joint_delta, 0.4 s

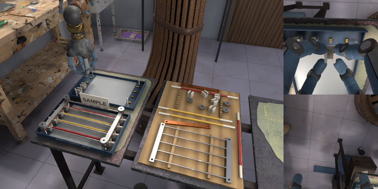R joints 84 65 -101 133 64 -100 -41, 462 -354 236, 0 0 -100, 0 100 0, 195, tips 0 -110 179, 109 0 179, 0 109 179, -109 0 179. L joints -55 74 111 87 -74 -69 42, 684 115 90, 0 0 -100, -17 -99 0, 27, tips 0 22 177, 24 0 178, 0 -24 177, -22 0 177. Torso joints 490. Camera 1049 1027 730, -48 -59 -65, -77 63 -1

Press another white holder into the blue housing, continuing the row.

R500500499500499501500500 L509478517467513526513485t500488493i480500489m499521489r518499490
